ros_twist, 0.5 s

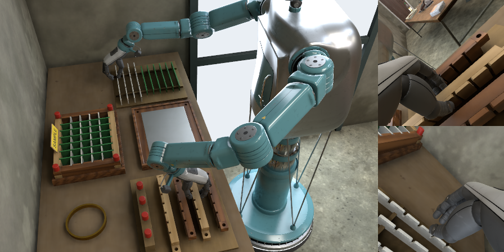R 696 -302 71, 0 0 -100, 99 13 0, 12, tips 15 33 124, 21 60 125, 4 60 125. L 412 345 45, 0 1 -100, 99 11 0, 21, tips 15 -28 124, 21 -64 125, 4 -64 126. Base. Camera 507 1092 1065, -7 -72 -69, -100 10 0

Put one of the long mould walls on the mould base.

right_twist: {linear: {x: 0.000, y: 0.000, z: 0.000}, angular: {x: 0.00, y: 0.00, z: 0.00}}
right_gripper: {position: 0.012}
right_thumb: {thumb_x: 0.000, thumb_y: 0.000, thumb_z: 0.000}
right_index: {index_x: 0.000, index_y: 0.000, index_z: 0.000}
right_middle: {middle_x: 0.000, middle_y: 0.000, middle_z: 0.000}
left_twist: {linear: {x: 0.000, y: -0.001, z: 0.034}, angular: {x: 0.00, y: 0.00, z: 0.00}}
left_gripper: {position: 0.004}
left_thumb: {thumb_x: 0.003, thumb_y: -0.024, thumb_z: -0.007}
left_index: {index_x: 0.000, index_y: 0.016, index_z: -0.006}
left_middle: {middle_x: 0.001, middle_y: 0.007, middle_z: -0.002}
cmd_vel: {linear: {x: 0.000, y: 0.000}, angular: {z: 0.000}}
